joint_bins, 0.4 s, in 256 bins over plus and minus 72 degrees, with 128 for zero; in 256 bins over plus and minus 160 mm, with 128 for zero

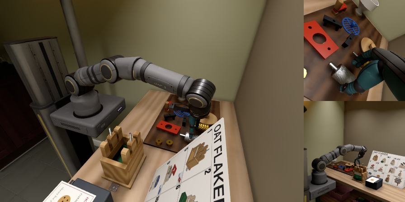R joints 9 60 -2 40 29 83 -99, 601 -23 67, -1 -17 -99, 9 98 -17, 54, tips 13 7 105, 18 73 106, 3 74 105. Torso joints 529. Base. Camera 606 -464 453, -31 80 -51, 94 35 -2

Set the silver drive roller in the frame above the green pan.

128 129 128 129 128 126 126 157 128 129 128 128 124 128 128 125 128 128 128 128 128
